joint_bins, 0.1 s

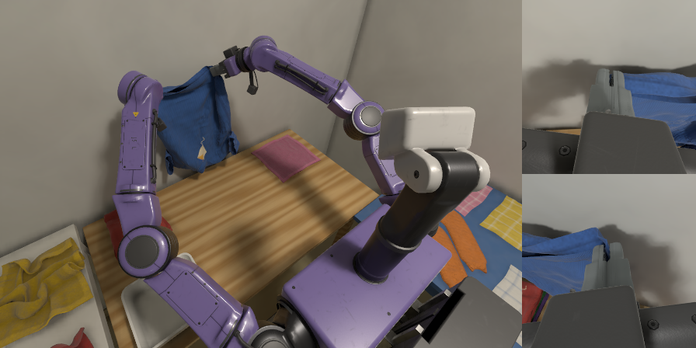R joints 127 11 67 42 -50 -52 22, 768 -73 486, 83 34 -45, 38 -92 0, 4. L joints 112 24 104 53 -90 -71 42, 767 175 486, 88 -15 -45, -17 -98 0, 2. Torso joints 643. Base. Camera 22 302 865, 54 -42 -73, -60 -80 1

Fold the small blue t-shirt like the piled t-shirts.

129 132 124 138 125 132 132 6 126 132 126 135 128 128 132 15 128 128 128 128
